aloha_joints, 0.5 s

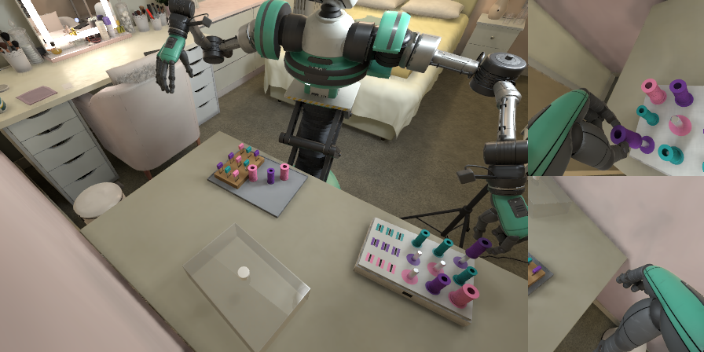R joints -4 63 48 129 74 -98 18, 382 -404 306, 0 0 -100, 100 0 0, 96, tips 15 -12 123, 21 106 124, 4 106 125, -13 107 122, -28 104 102. L joints 75 84 -72 90 58 -61 53, 527 556 152, -1 1 -100, -79 -62 0, 11, tips 15 -29 124, 15 -65 125, 7 -45 62, -10 -42 56, -22 -42 51. Torso joints 235. Base. Camera 1023 209 719, -62 -30 -73, -42 91 -2
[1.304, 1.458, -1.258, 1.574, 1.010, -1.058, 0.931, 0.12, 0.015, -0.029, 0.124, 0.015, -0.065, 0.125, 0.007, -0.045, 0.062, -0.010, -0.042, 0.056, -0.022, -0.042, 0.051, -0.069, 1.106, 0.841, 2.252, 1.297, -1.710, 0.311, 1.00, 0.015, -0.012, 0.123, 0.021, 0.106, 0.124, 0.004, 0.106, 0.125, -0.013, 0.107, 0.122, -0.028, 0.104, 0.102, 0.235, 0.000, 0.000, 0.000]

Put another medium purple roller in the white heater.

[1.280, 1.453, -1.268, 1.558, 1.010, -1.021, 0.941, 0.00, 0.016, -0.042, 0.120, 0.017, -0.051, 0.121, 0.007, -0.045, 0.062, -0.010, -0.041, 0.057, -0.022, -0.042, 0.051, -0.069, 1.106, 0.841, 2.252, 1.297, -1.710, 0.311, 1.00, 0.015, -0.012, 0.123, 0.021, 0.106, 0.124, 0.004, 0.106, 0.125, -0.013, 0.107, 0.122, -0.028, 0.104, 0.102, 0.235, 0.000, 0.000, 0.000]
